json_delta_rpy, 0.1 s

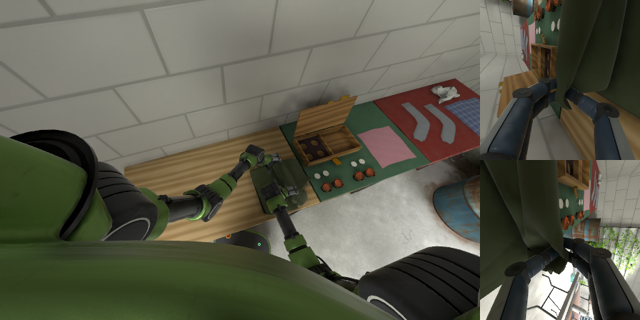R 420 -200 131, 47 -74 -48, 25 -40 88, 0, tips 0 -8 143, 12 8 146, -12 8 147. L 589 -89 131, 47 -74 -48, -26 41 -88, 0, tips 0 12 142, 12 -5 147, -12 -5 145. Base. Camera 95 15 1003, 45 12 -89, 25 -97 0

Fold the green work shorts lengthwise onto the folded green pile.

{"right": {"position": {"x": -3.6, "y": 5.3, "z": -5.0}, "rotation": {"roll": 0.1, "pitch": 0.3, "yaw": -0.2}}, "left": {"position": {"x": -3.5, "y": 5.3, "z": -5.1}, "rotation": {"roll": 0.2, "pitch": 0.1, "yaw": 0.0}}}
